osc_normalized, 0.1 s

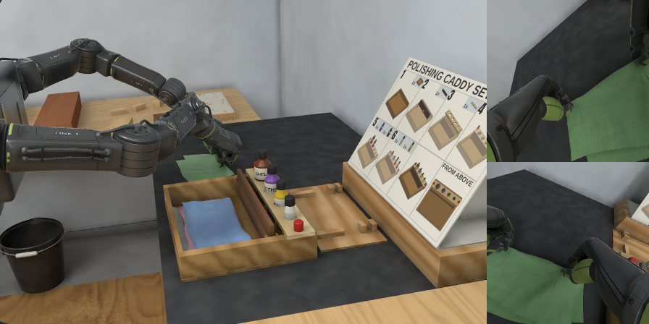R 580 168 44, -6 35 -94, 100 1 -6, 0, tips 15 39 125, 16 53 126, 6 45 63, -10 43 56, -22 42 50. L 573 329 21, 0 -5 -100, -100 -3 1, 0, tips 16 -47 122, 16 -62 124, 7 -45 63, -10 -43 56, -22 -42 51. Base. Camera 371 -1125 591, 19 90 -39, 97 -22 -5

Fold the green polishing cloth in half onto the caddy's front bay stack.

[-0.003, 0.001, 0.005, 0.000, 0.000, 0.000, 1.00, 0.000, 0.000, 0.000, 0.000, 0.000, 0.000, 0.000, 0.000, 0.000, 0.000, 0.000, 0.000, 0.000, 0.000, 0.000, -0.001, 0.002, 0.011, 0.000, 0.000, 0.000, 1.00, 0.000, 0.000, 0.000, 0.000, 0.000, 0.000, 0.000, 0.000, 0.000, 0.000, 0.000, 0.000, 0.000, 0.000, 0.000, 0.000, 0.000, 0.000]
